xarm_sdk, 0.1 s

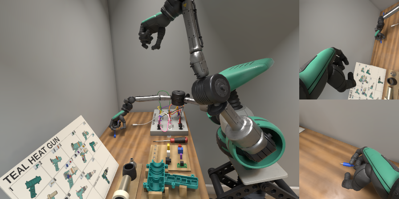R 732 -182 37, -14 48 -86, 99 10 -11, 15, tips 17 25 106, 18 67 108, 7 43 75, -10 40 66, -21 39 60. L 480 134 533, 34 20 -92, -72 68 -12, 13, tips 17 -27 107, 17 -66 107, 6 -44 75, -10 -40 66, -21 -39 59. Base. Camera 412 848 536, 10 -96 -27, -99 -9 -5
right.set_servo_cartesian([731.5, -181.6, 36.9, -172.8, -29.4, 92.2])
right.set_gripper_position(131)
right.move_thumb(17.3, 25.3, 106.5)
right.move_index(17.5, 66.9, 107.8)
right.move_middle(6.5, 43.4, 74.7)
right.move_ring(-9.7, 39.9, 66.4)
right.move_little(-21.4, 38.7, 59.7)
left.set_servo_cartesian([480.2, 134.1, 533.4, -172.6, 21.9, -130.4])
left.set_gripper_position(112)
left.move_thumb(17.4, -27.3, 106.7)
left.move_index(17.3, -66.4, 107.4)
left.move_middle(6.4, -43.5, 74.5)
left.move_ring(-9.8, -40.0, 66.1)
left.move_little(-21.3, -38.9, 59.4)
base.move(0.0, 0.0, 0.0)

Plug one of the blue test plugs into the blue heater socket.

right.set_servo_cartesian([732.9, -180.1, 38.4, -174.3, -29.4, 93.0])
right.set_gripper_position(119)
right.move_thumb(17.2, 26.4, 106.3)
right.move_index(17.7, 66.5, 107.8)
right.move_ring(-9.8, 40.0, 66.2)
right.move_little(-21.2, 38.6, 59.7)
left.set_servo_cartesian([479.7, 134.2, 533.5, -172.6, 21.9, -130.4])
left.set_gripper_position(111)
left.move_thumb(17.4, -26.9, 106.8)
left.move_index(17.3, -66.8, 107.4)
left.move_middle(5.6, -43.3, 74.8)
left.move_ring(-9.8, -40.1, 65.7)
left.move_little(-20.9, -39.1, 59.1)
